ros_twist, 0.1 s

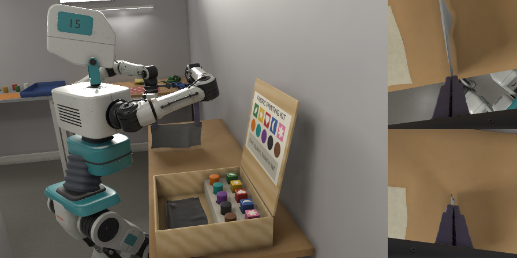R 499 -163 132, 0 0 -100, -69 -72 0, 2. L 349 -18 134, 0 0 -100, -69 -73 0, 2. Base. Camera -664 -1212 642, 69 64 -33, 66 -75 -5

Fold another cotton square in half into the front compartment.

right_twist: {linear: {x: -0.009, y: -0.004, z: 0.126}, angular: {x: 0.01, y: 0.00, z: -0.04}}
right_gripper: {position: 0.005}
left_twist: {linear: {x: -0.007, y: 0.000, z: 0.123}, angular: {x: 0.01, y: 0.02, z: -0.04}}
left_gripper: {position: 0.000}
cmd_vel: {linear: {x: 0.000, y: 0.000}, angular: {z: 0.00}}
